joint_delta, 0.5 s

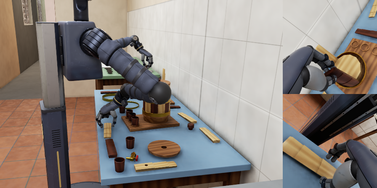R joints 48 37 -103 125 74 -62 -80, 151 -58 28, 4 14 -99, -95 30 1, 44, tips 15 18 124, 24 77 125, 6 77 125, -10 40 66, -21 40 59. L joints 55 56 -38 69 90 -74 -41, 611 420 242, 1 -2 -100, -74 67 -2, 5, tips 15 -37 124, 25 -57 126, 5 -57 125, -10 -43 56, -22 -42 50. Torso joints 731. Base. Camera -213 -1278 559, 40 87 -27, 91 -41 2

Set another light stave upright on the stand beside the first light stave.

R490499495482493512483503t500498500i500500500m500500500r500500501l500500500 L486495500495499514492495t503479491i498511496m500509496r500500500l500500500 B500500500
